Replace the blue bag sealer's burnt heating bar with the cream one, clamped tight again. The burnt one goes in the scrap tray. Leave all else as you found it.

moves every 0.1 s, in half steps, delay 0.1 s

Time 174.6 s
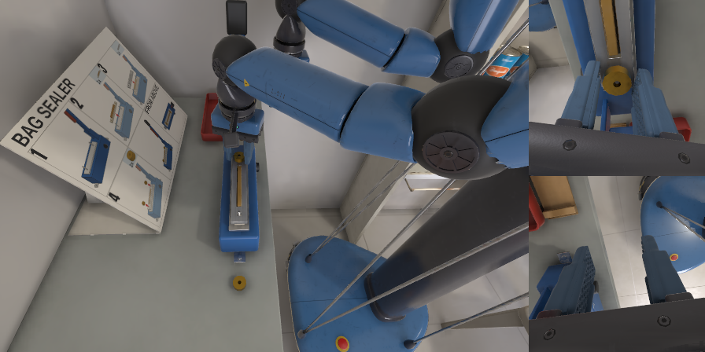C549 R518595396500600500600500504046e593548368 L492606355500600506400499506032e550536298

L500498500500394494500
L500500500501394496500
L500500500501394496500
L503500500501394493500
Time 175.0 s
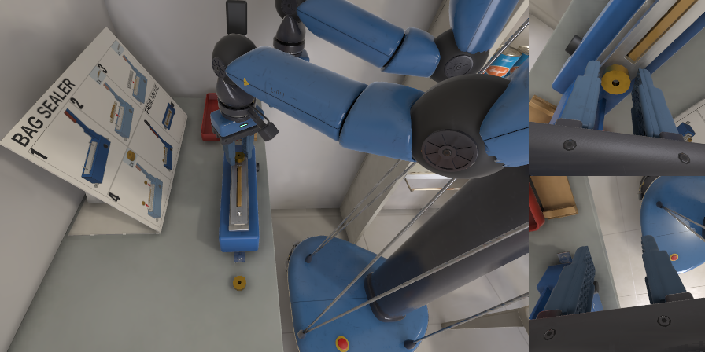C549 R518596396500600500600500504046e593548368 L492606355499600505427503432032e550536298

L501500498501396493500
L500500500500394494500
L500500500501394496500
L500498500501394496500
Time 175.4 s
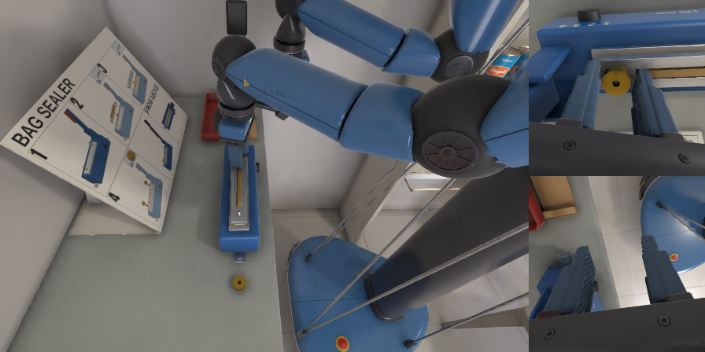C549 R518596396500600500600500504046e593548368 L492606355500600505499505400032e550536298

L500498500500402494500
L500498500501440496500
L500500500501480498500
hold
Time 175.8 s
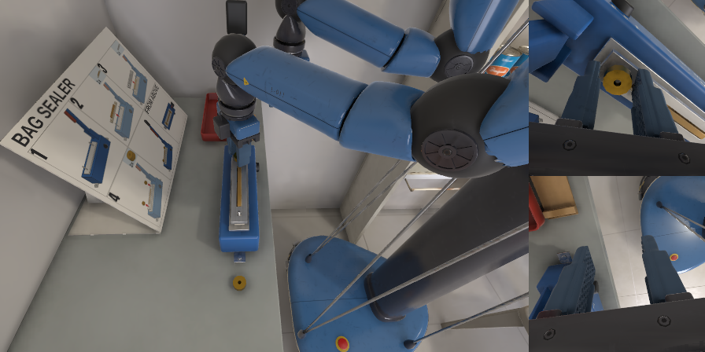C549 R518595396500600500600500504046e593548368 L492606355500600505552504415032e550536298

L500500500500500500468
hold
hold
hold
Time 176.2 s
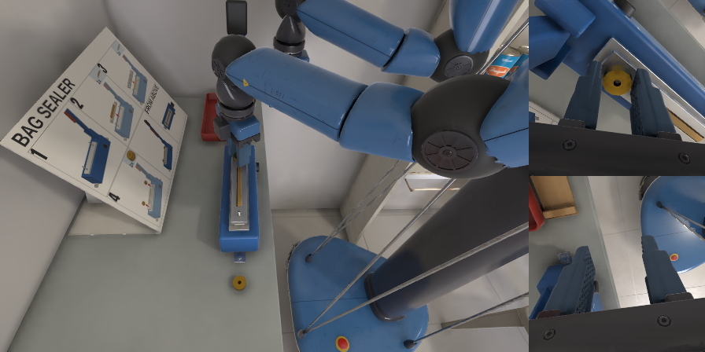C549 R518595396500600500600500504046e593548368 L492606355500600505554504416025e550536298

hold
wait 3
L500500500500544503500
L500500500500590506500
L500500500500606506500
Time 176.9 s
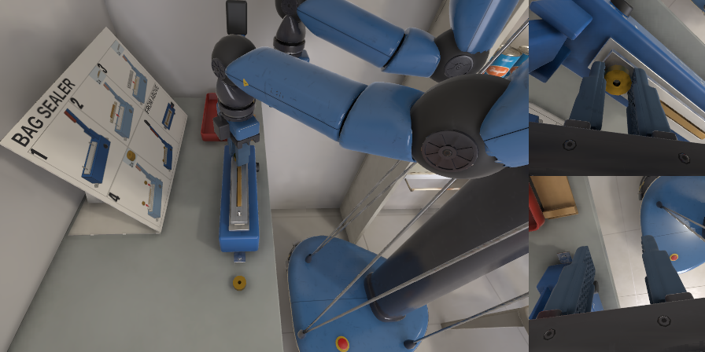C549 R518595396500600500600500504046e593548368 L492606355500600505542504409024e550536298

L500500500502606507500
L500500500502606507500
L500500500500606506500
L500500500500606506500
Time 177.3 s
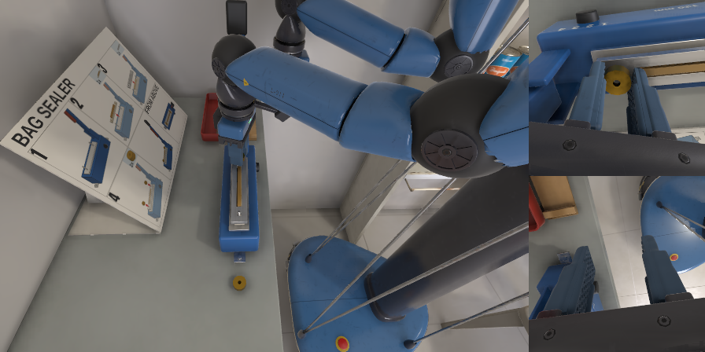C549 R518596396500600500600500504046e593548368 L492606355500600505463505407024e550536298

L500500500500606506500
L500500500499606507500
L500500500499604507500
L500500500499606507500
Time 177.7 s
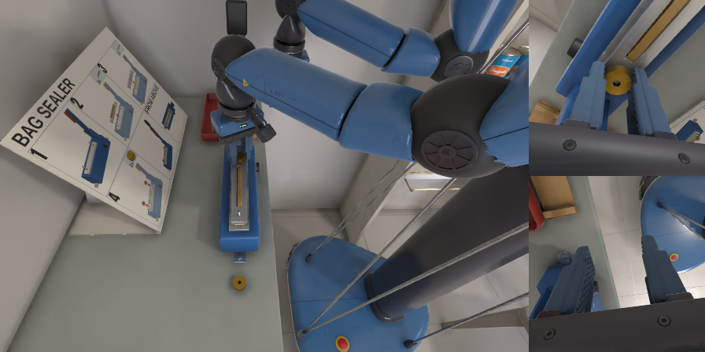C549 R518596396500600500600500504046e593548368 L492606356500600505407502463024e550536298

L498500499499606507500
L498500499501606508500
L498500499501606508500
L498500499501606508500
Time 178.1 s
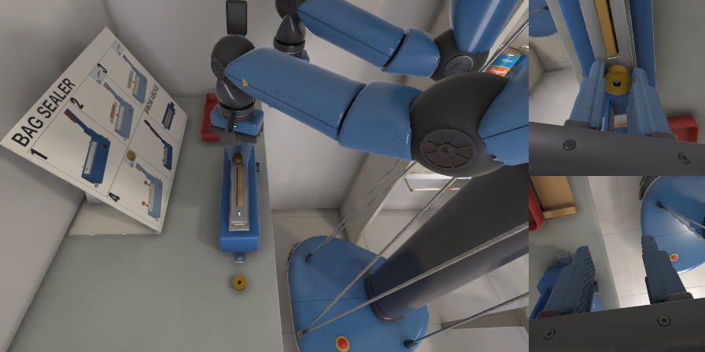C549 R518596396500600500600500504046e593548368 L492606356501600505409499541024e549536298

L498500499501606508500
L498500499501606508500
L497500500502598507515
L497500500503560505508
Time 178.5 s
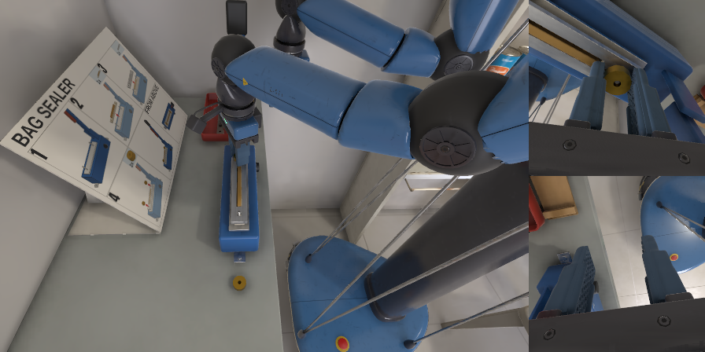C549 R518596396500600500600500504046e593548368 L492606355501600504476496597024e549535299

L497500500505520504500
L497498500503504503500
L500500500502492501500
L502500501501454498500
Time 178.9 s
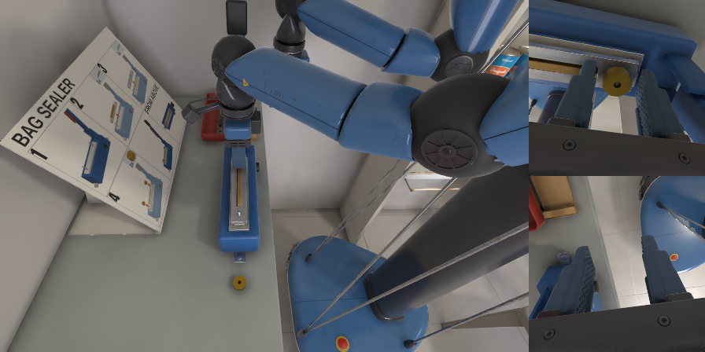C549 R518596396500600500600500504046e593548368 L492606355500600505493495600032e550536298

L503500500501416496500
L503498500500398494500
L500500500500394494500
L500500500501394496500
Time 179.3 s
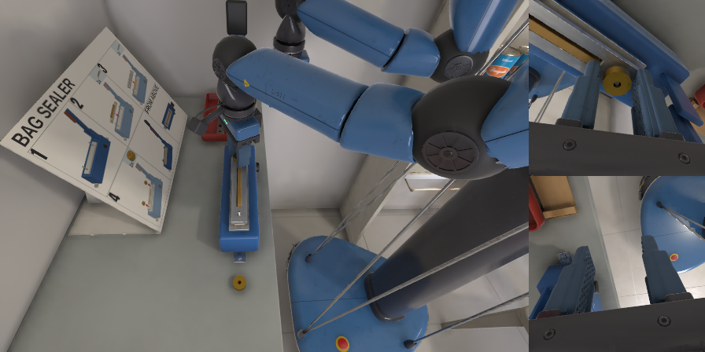C549 R518595396500600500600500504046e593548368 L492606355500600505444496583032e550536298

L500500500501394496500
L500500500501394493500
L500498500501394493500
L500498500500394494500
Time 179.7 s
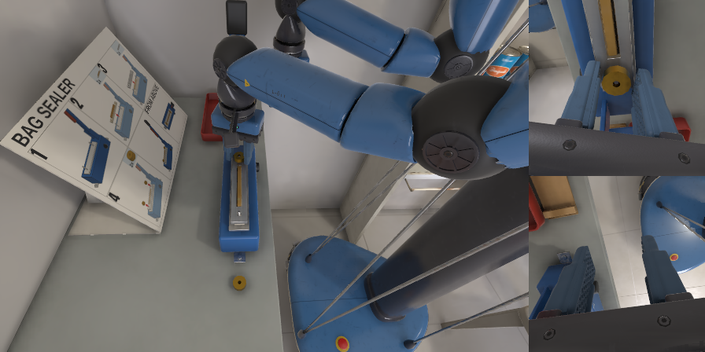C549 R518595396500600500600500504046e593548368 L492606355500600505401499516032e550536298

L500500500500394494500
L500500500501396496500
L500498500501394496500
L501498498501394493500
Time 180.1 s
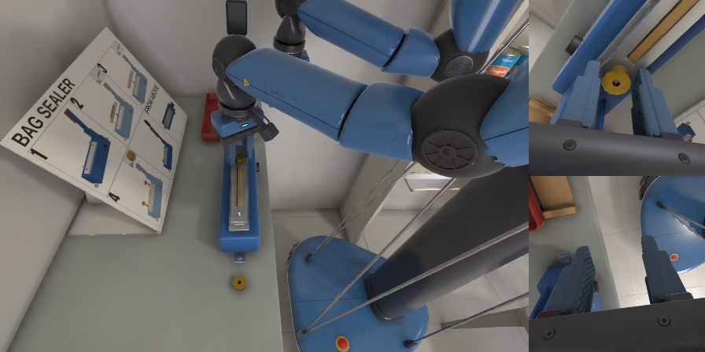C549 R518596396500600500600500504046e593548368 L492606355499600505420503440032e550536298

L500500500501394493500
L500500500501394496500
L500498500501396496500
L500500500501396493500
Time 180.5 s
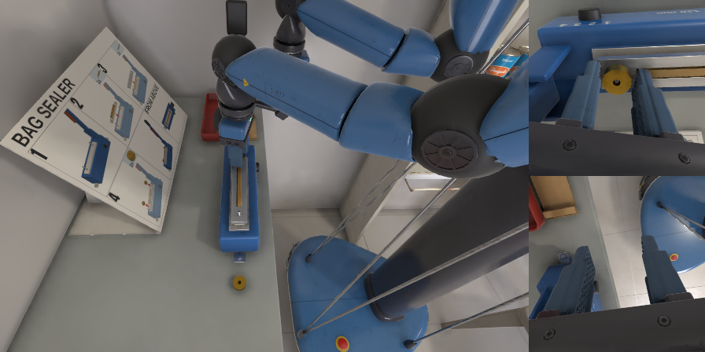C549 R518596396500600500600500504046e593548368 L492606355499600505499505400032e550536298

L500500500500402494500
L500500500500438497500
hold
hold
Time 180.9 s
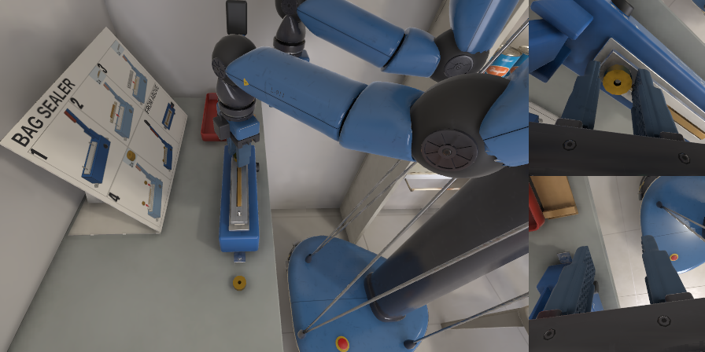C549 R518596396500600500600500504046e593548368 L492606355500600505553504415032e550536298

L501498498500500500468
hold
hold
hold
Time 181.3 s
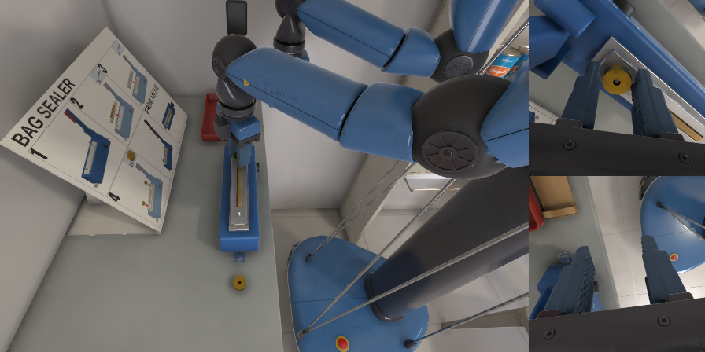C549 R518595396500600500600500504046e593548368 L492606355500600505554504416032e550536298

hold
hold
hold
hold
L502500501500546503500
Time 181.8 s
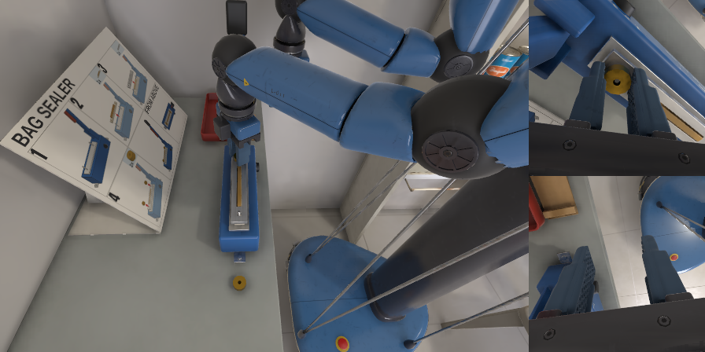C549 R518596396500600500600500504046e593548368 L492606355500600505554504416024e550536298

L502500501500590506500
L500500500500604506500
L500500500500604506500
L500500500500606506500
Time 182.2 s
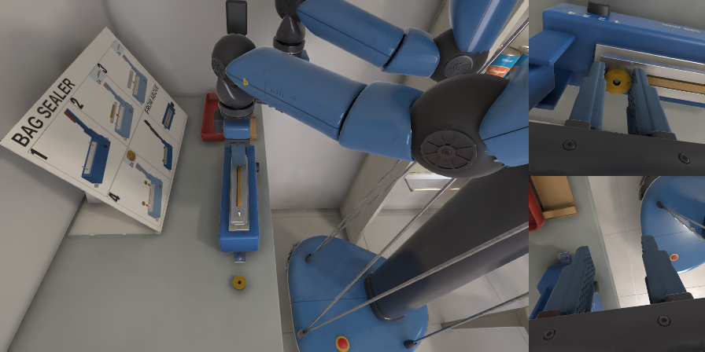C549 R518596396500600500600500504046e593548368 L492606355500600505493505400024e550536298

L500500500500606506500
L500500500500606506500
L500500500500606506500
L500500500500606506500
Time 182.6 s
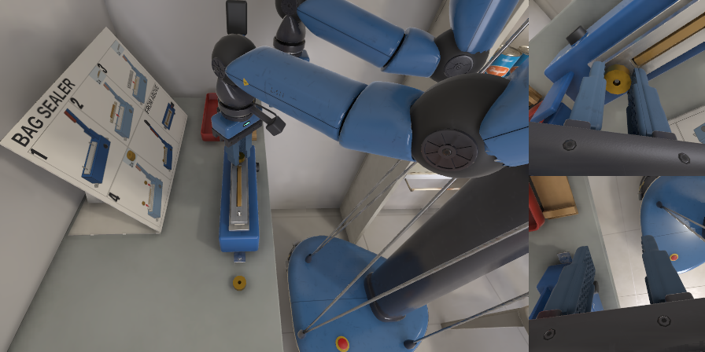C549 R518596396500600500600500504046e593548368 L492606356500600505423503436024e550536298

L500500500499606507500
L500500500499606507500
L498500499499606507500
L498500499501606508500
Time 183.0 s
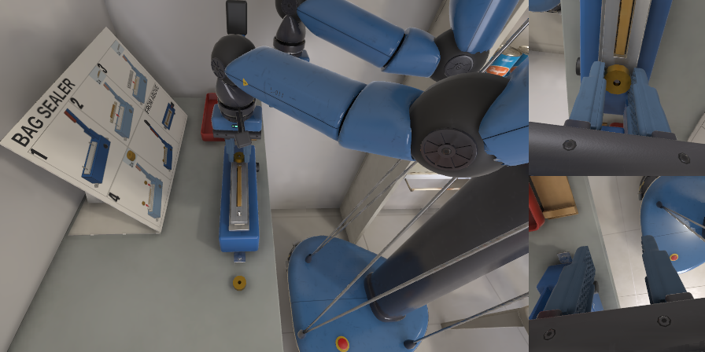C549 R518596396500600500600500504046e593548368 L492606356501600505401500512024e549535298

L498500499501606508500
L498500499501606508500
L498500499501606508500
L498500499502606510500
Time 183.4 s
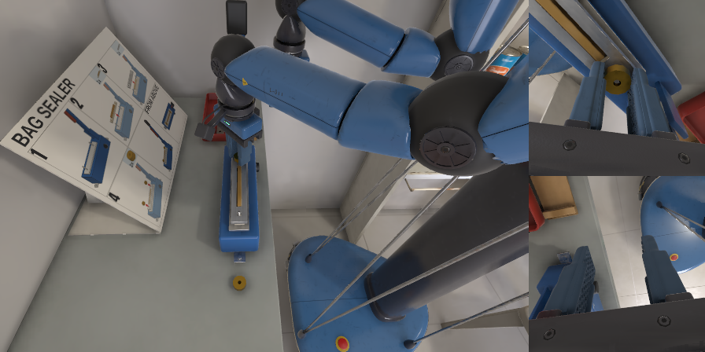C549 R518596396500600500600500504046e593548368 L492606355501600504440497580024e549535299

L497500500504598508515
L497500500503560505508
L497500500503520503500
hold
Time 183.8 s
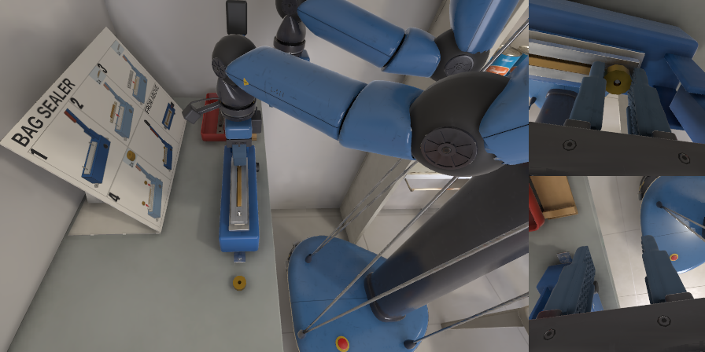C549 R518595396500600500600500504046e593548368 L492606355500600504493496600024e549535299

hold
hold
L500500500502492501500
L502500501501456498500
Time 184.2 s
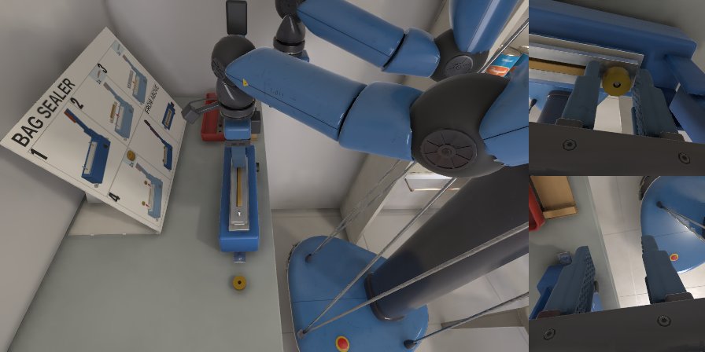C549 R518596396500600500600500504046e593548368 L492606355500600505493495600032e550536298

L502500501501416496500
L501500498500396494500
L501500498500394494500
L500500500501394496500
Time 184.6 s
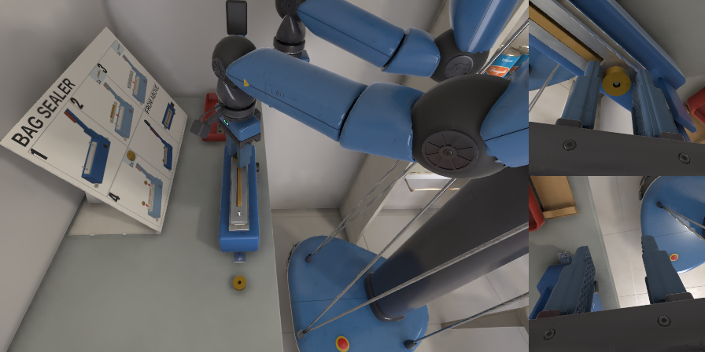C549 R518595396500600500600500504046e593548368 L492606355500600505428496569032e550536298

L500500500501394496500
L500500500501394493500
L502500501501394493500
L500498500500396494500
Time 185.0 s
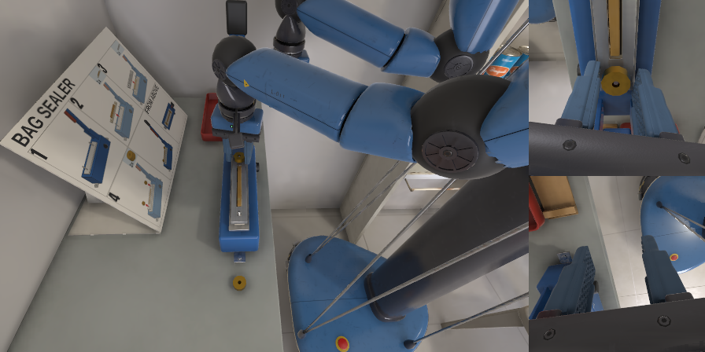C549 R518595396500600500600500504046e593548368 L492606355500600505400499506032e550536298

L500500500500394494500
L500500500501394496500
L500500500501394496500
L501500498501394493500
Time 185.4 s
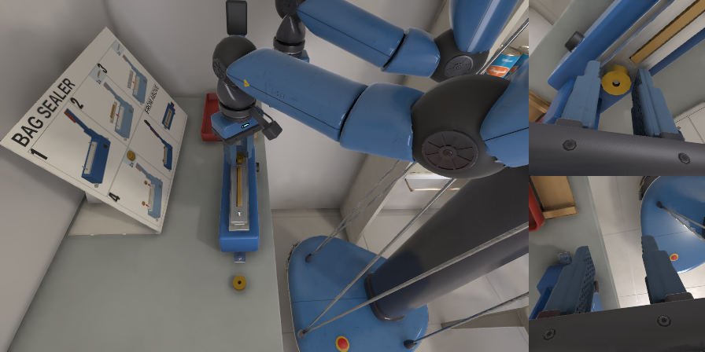C549 R518596396500600500600500504046e593548368 L492606355499600505427503432032e550536298

L501500498501396493500
L500498500501396496500
L500498500501394496500
L502500501501394493500
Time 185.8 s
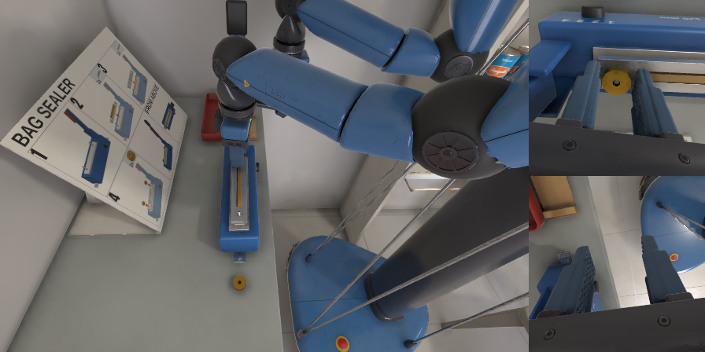C549 R518596396500600500600500504046e593548368 L492606355499600505499505400032e550536298

L500500500500402494500
L500500500500438497500
hold
hold
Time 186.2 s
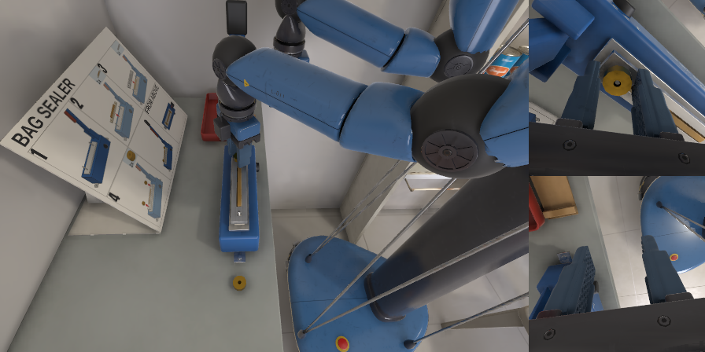C549 R518596396500600500600500504046e593548368 L492606355500600505554505416032e550536298

L500500500500500500468
hold
hold
hold
hold
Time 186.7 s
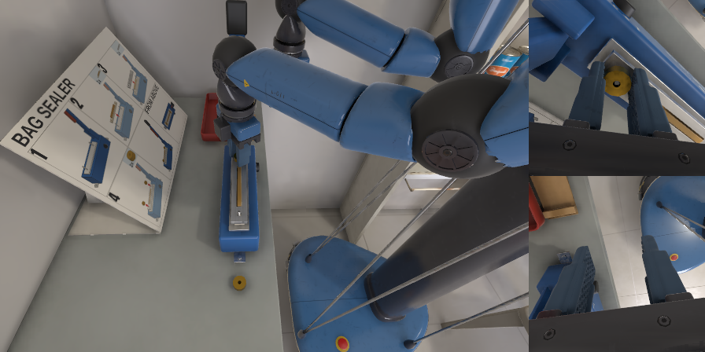C549 R518595396500600500600500504046e593548368 L492607355500600505554504416024e550536298

hold
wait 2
L500498500500542503500
L500498500500584506500
L500498500500598506500
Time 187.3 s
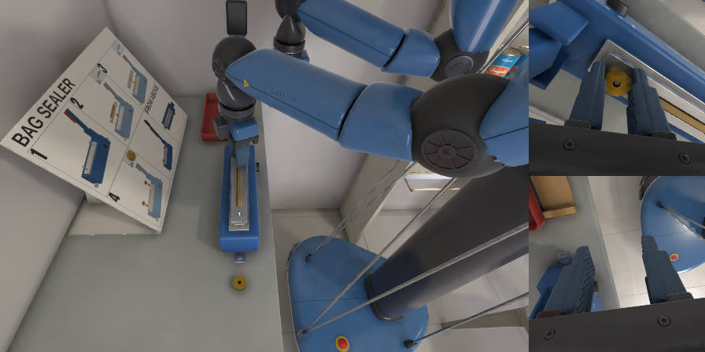C549 R518596396500600500600500504046e593548368 L492607355500600505534504406024e550536298

L500498500500598506500
L500498500502598507500
L500498500502598507500
L500498500500598506500
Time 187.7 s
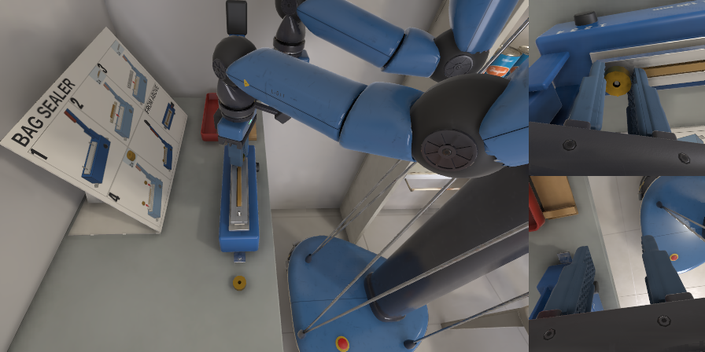C549 R518596396500600500600500504046e593548368 L492607355500600505461504408024e550536298

L500498500500598506500
L500498500500598506500
L500498500499598504500
L500498500499598504500
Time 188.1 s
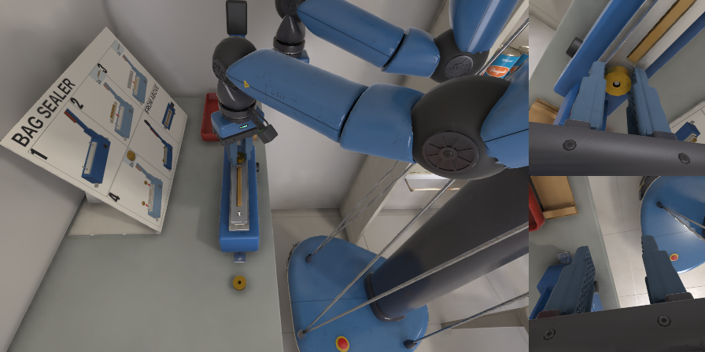C549 R518595396500600500600500504046e593548368 L492607355500600505405502468024e550536298

L500498500499598507500
L500498500501598508500
L498498499499598507500
L498500499499600507500
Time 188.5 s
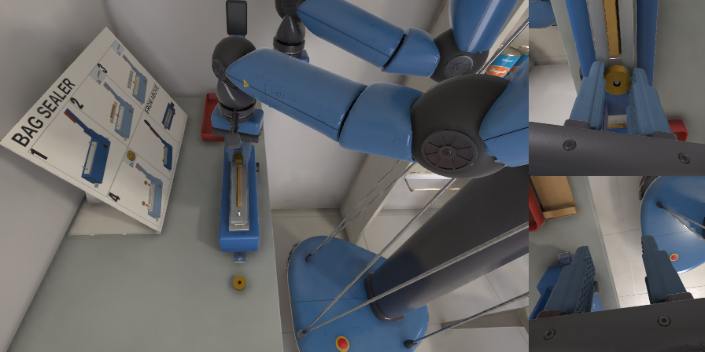C549 R518596396500600500600500504046e593548368 L492606356500600505405499531024e550536298

L500500500500602506500
L500500500500602506500
L500500500500594506500
L500500500500560506500
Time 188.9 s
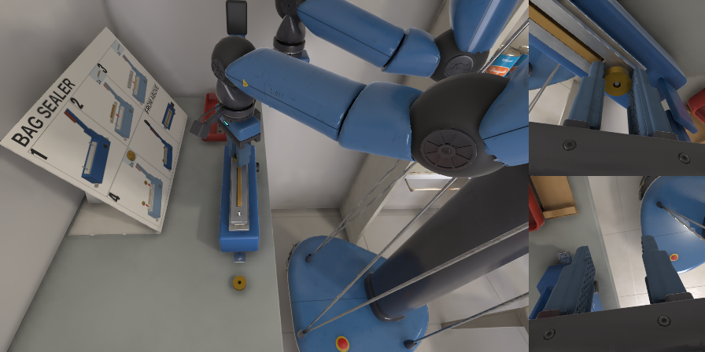C549 R518596396500600500600500504046e593548368 L492607355500600505451496587025e549535298

hold
L502498501502504501500
hold
L500498500502506501500
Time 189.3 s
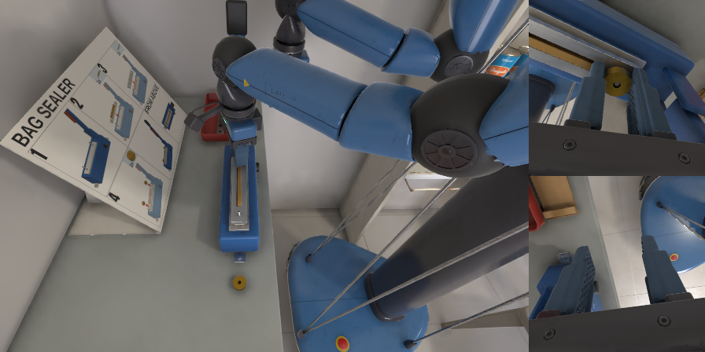C549 R518596396500600500600500504046e593548368 L492607355500600505467495594024e550536298

L500498500502530501500
L500498500500550503500
L502500501502538504500
hold
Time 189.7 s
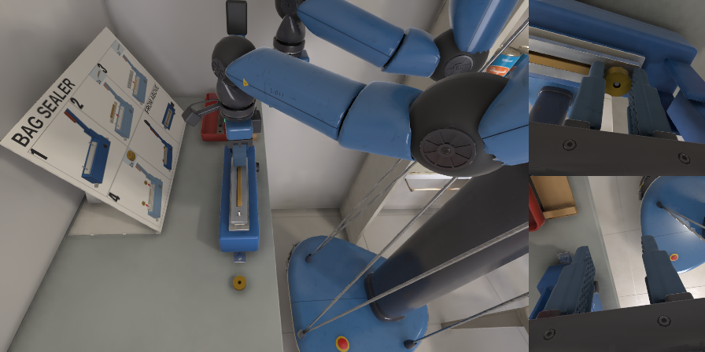C549 R518596396500600500600500504046e593548368 L492606355500600505490495599025e550536298

L500500500
hold
L500500500501502498515
hold
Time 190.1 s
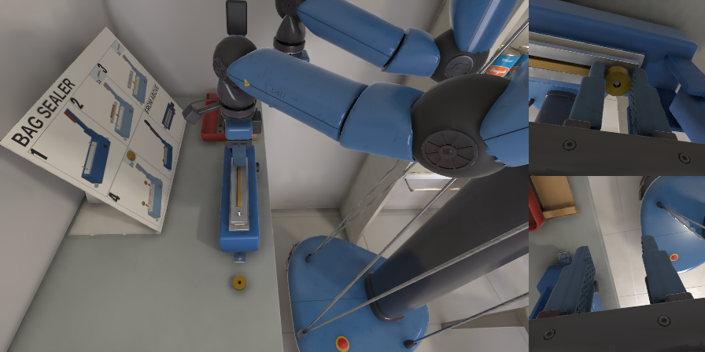C549 R518596396500600500600500504046e593548368 L492606355500600505492495600025e550536298

L500500500502502501500
hold
hold
hold
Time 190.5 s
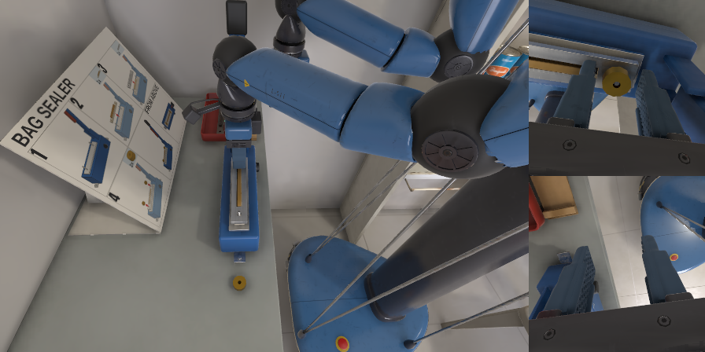C549 R518596396500600500600500504046e593548368 L492606355499600505492495600040e550536298

L500474497
L499450489500494500510
L495456456500468497500
L489474423498442496500
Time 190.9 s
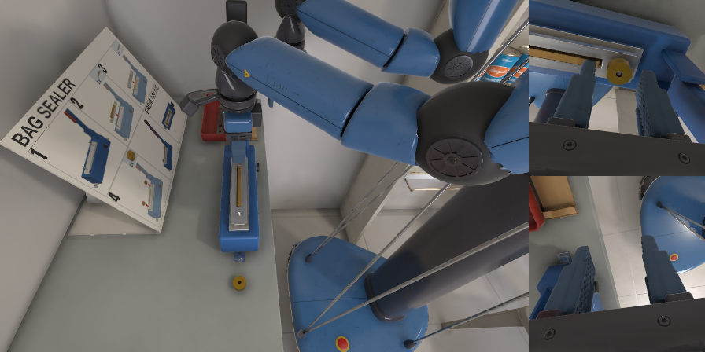C549 R518596396500600500600500504046e593548368 L491599351499600505482495598044e551538295

L485488406498430496500
L484496403498428496500
L484500403498428496500
L486500405497428497500
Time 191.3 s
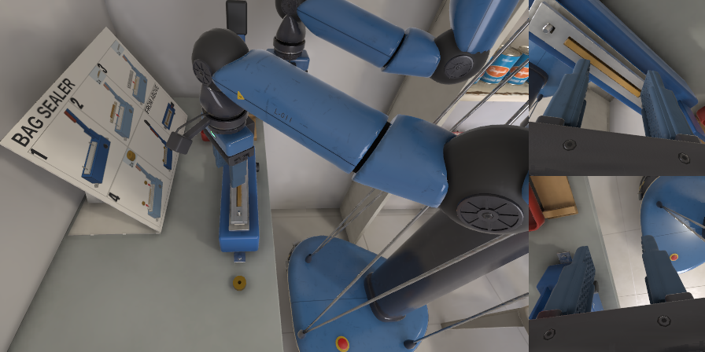C549 R518595396500600500600500504046e593548368 L488597330500600504434497575050e555542285

L489504407497428497500
L494510411497428497500
L501516415497428497500
L509522421497428497500
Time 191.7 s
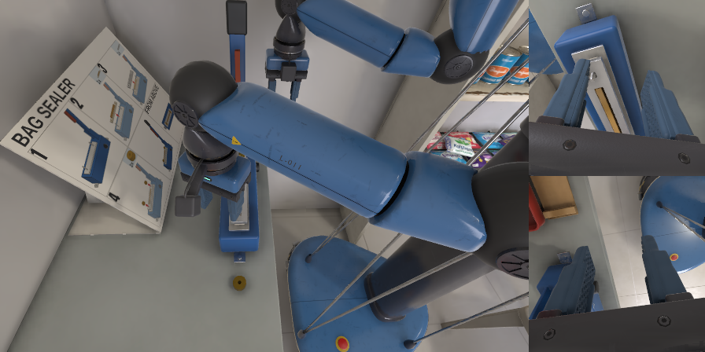C549 R518596396500600500600500504046e593548368 L486599311500600503404499529050e559545277

L515532429497428500500
L521540434497428500500
L530548439498430499500
L536554447498432499500
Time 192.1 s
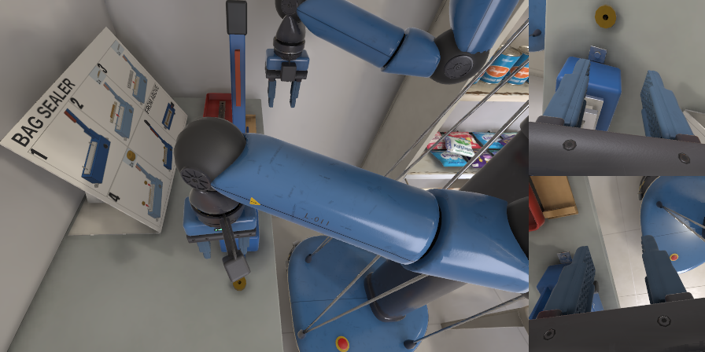C549 R518595396500600500600500504046e593548368 L490607297500600502402500480050e565547272

L533548460497444500500
L526536472497458500500
L514520486498478499500
hold
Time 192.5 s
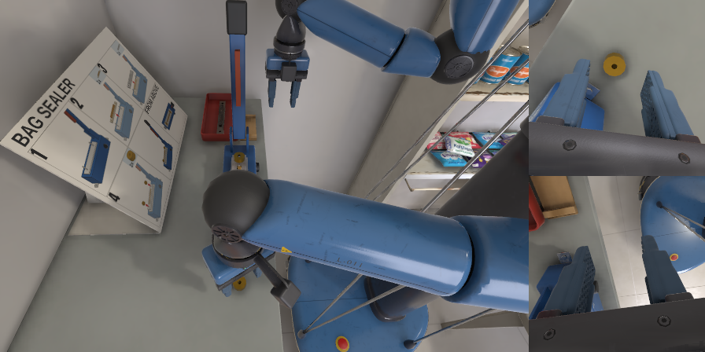C549 R518595396500600500600500504046e593548368 L496616289500600500417500444050e573548269

L499500502500500500500
hold
L500502503
L498514506
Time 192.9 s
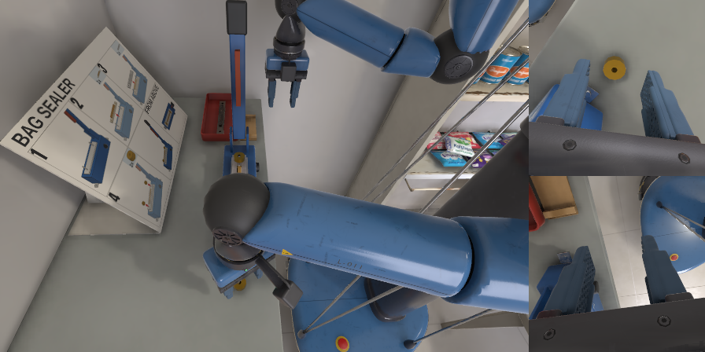C549 R518596396500600500600500504046e593548368 L496617289500600500417500444050e573548269

L495528509
L494536510
L495536509
L496532505
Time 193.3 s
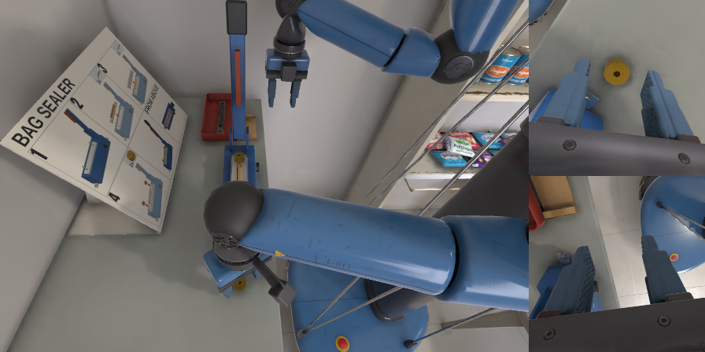C549 R518595396500600500600500504046e593548368 L495623291500600500417500444050e571548269

L499528502
L500516500
hold
hold
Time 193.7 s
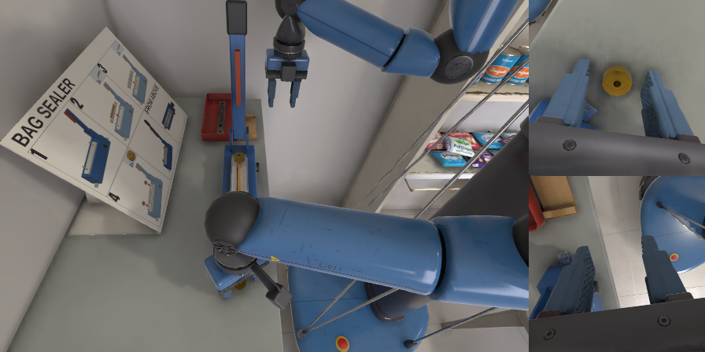C549 R518595396500600500600500504046e593548368 L495628291500600500417500444050e569548270

L500498500499500502460
L500498500499500502460
L500500500500500500460
L500500500500500500460
L500500500500500500467
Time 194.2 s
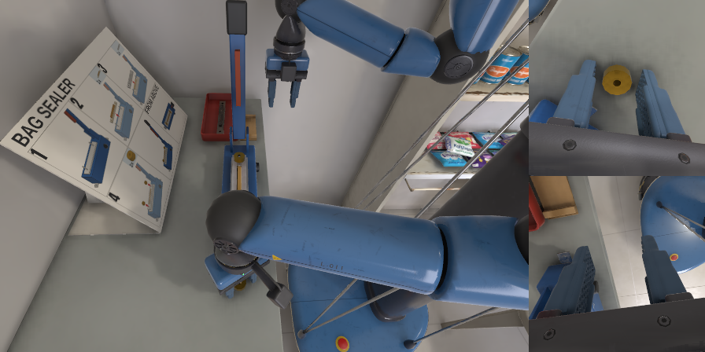C549 R518596396500600500600500504046e593548368 L495628291500600500417500444032e569548270

hold
hold
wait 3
L500468503500492500500
L500434506500480500500
